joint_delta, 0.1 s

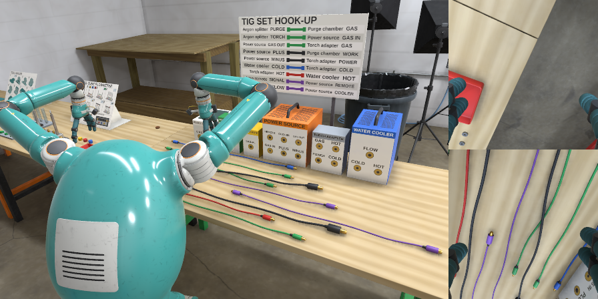R joints 133 70 -84 108 111 -98 65, 461 -184 220, 1 -12 -99, 100 2 1, 120, tips 0 -69 146, 12 68 147, -12 68 147. L joints 136 97 -98 99 103 -99 27, 472 426 217, 0 13 -99, -100 1 0, 120, tips 0 69 146, 12 -68 147, -12 -68 147. Torso joints 395. Base. Camera -733 -505 762, 87 20 -44, 19 -98 -7

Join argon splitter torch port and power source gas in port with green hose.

R460500491530465539515483t500510499i500489499m500489499 L457508491530483555512482t500490500i500511500m500511500
